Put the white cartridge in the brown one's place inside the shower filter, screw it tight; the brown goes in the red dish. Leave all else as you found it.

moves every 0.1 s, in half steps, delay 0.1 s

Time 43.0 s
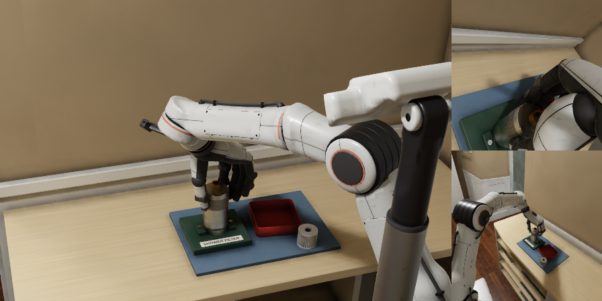C531 R499739605501600499545500590049t522533676i530603678m505602678r483596673l461599655e562650506

R501496499500410503500t502535490
R501496499502424504500
R501496499499434504500
R501496499499440504500
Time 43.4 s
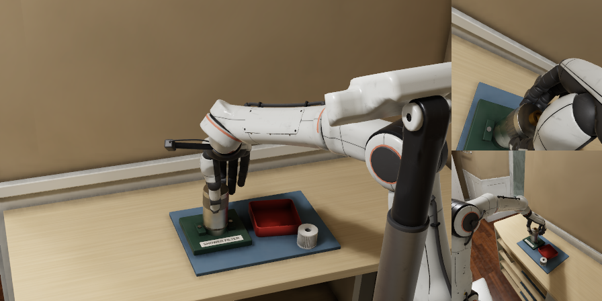C531 R499739605501600499480501598049t521532677i530602678m505602678r483595673l461598655e574645500

R501496499500448503500
R501496499500454503500
R501496499499458501500
R501496499499458501500
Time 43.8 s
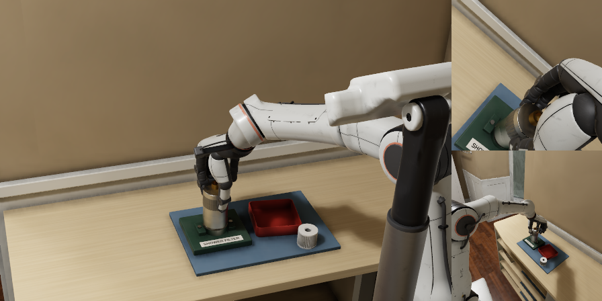C531 R499739605501600500451500587049t521532677i530602678m505602678r483595673l461598655e578644499

R501496499499456501500
R503496500497458503500
R501496499497458503500
R500496500499456501500
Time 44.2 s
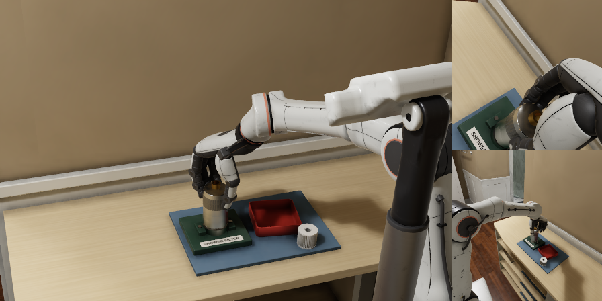C531 R499739605501600500425500567049t521532677i530602678m505601678r483595673l461598655e578645502

R500496500499454501500
R500496500499450501500
R500496500497446503500
R501496499496440502500
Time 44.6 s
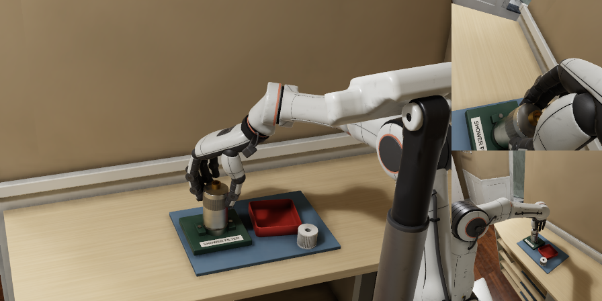C531 R500739605500600501406500535049t522532677i530602678m505601678r483595673l461598655e577647509

R501496499497432500500
R501496499497422500500
R501496499497414500500
R500496500497414500500
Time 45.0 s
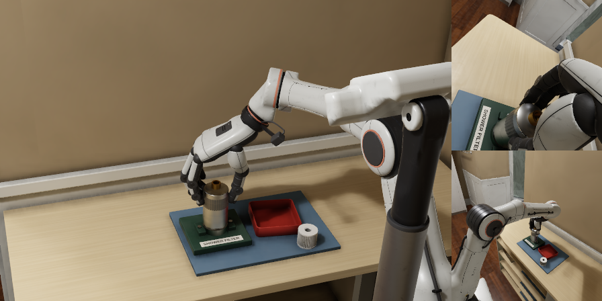C531 R500739605500600502402500478049t522532677i530602678m505601678r483595673l461598655e572655524

R501496499496422499500
R503496497496436499500
R503494497496452499500
R503492497496462499500
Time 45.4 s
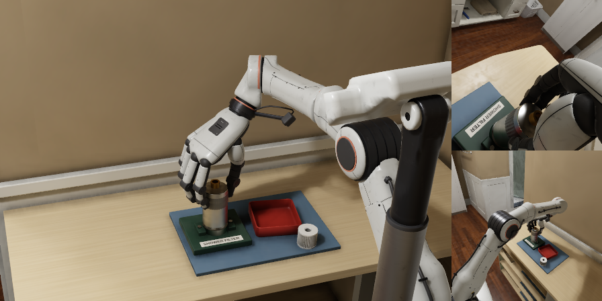C531 R500738605499600501424500435049t522532677i530602678m505601678r483595673l461598655e565667537

R503494497497464497500
R504494498497466497500
R503494497497472497500
R503496497497486497500
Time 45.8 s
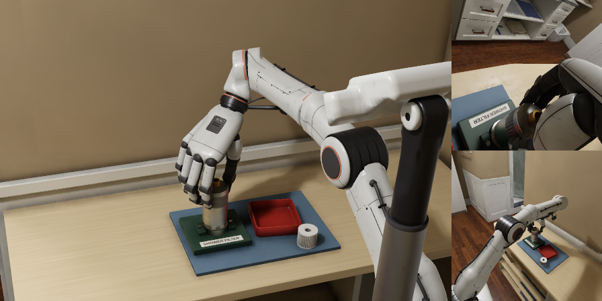C531 R500737606499600501443500418049t522532677i530602678m505601678r483595673l461598655e561675543

hold
hold
hold
R503480497
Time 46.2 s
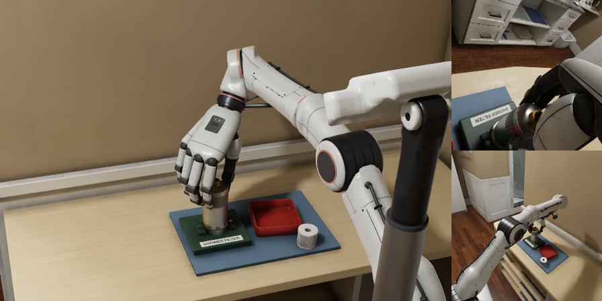C531 R500737605500600500445500417049t522532677i530602678m505601678r483595673l461598655e560677544

R503460497500506500500
R503434497501514499500
R503416497501522499500
R497406494500522500500
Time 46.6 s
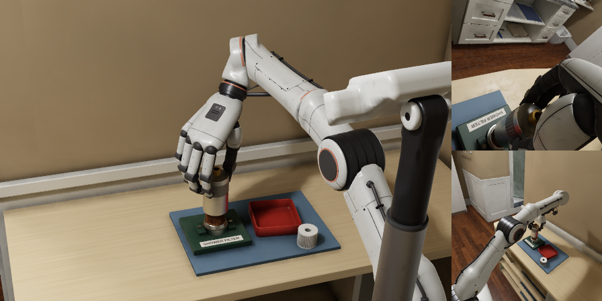C531 R500725605501600500437501422049t522532677i530602678m505601678r483595673l461598655e561674542

R485408489500518500500
R457442476500520500500
R426482462500524500500
R412512454500526500500
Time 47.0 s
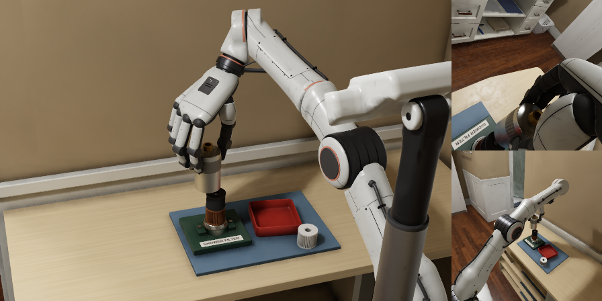C531 R491713601501600499425501433049t522532677i530602678m505601678r483595673l461598655e560672539

R409528451501528501500
R424556459501522501500
R442580468502514504500
R470602483502508504500
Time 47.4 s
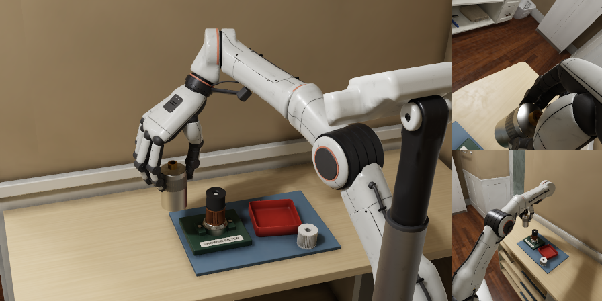C531 R474725593502600499416501446049t522532677i530602678m505602678r483595673l461598655e556666531

R493606490
R504600496
R504588498
R504564498
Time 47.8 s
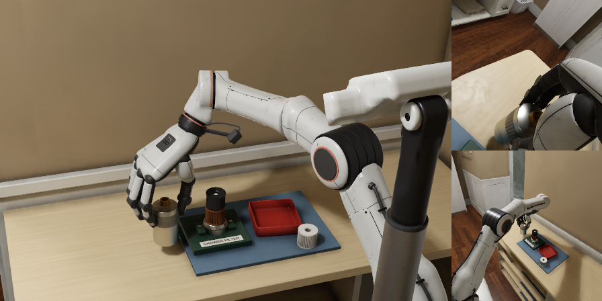C531 R472746592501600499415501448049t522532677i530602678m505602678r483595673l461598655e556667531

R503540497
R503514497
R504502498
hold
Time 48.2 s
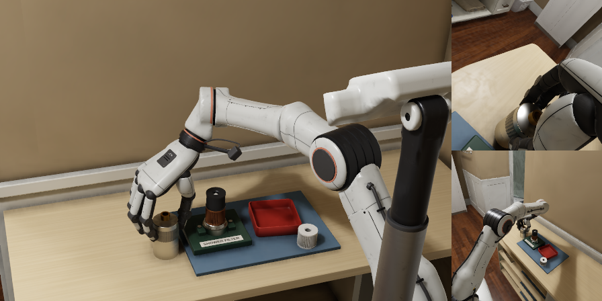C531 R472751592501600500415500447049t522532677i530602678m505601678r483595673l461598655e556667531

hold
R501502499500498500500t502527493i499484497m501491498
Rt500509498i500495499m500497499
R501500499500500500500t500499500i500501500m500501500r500501500l500501500
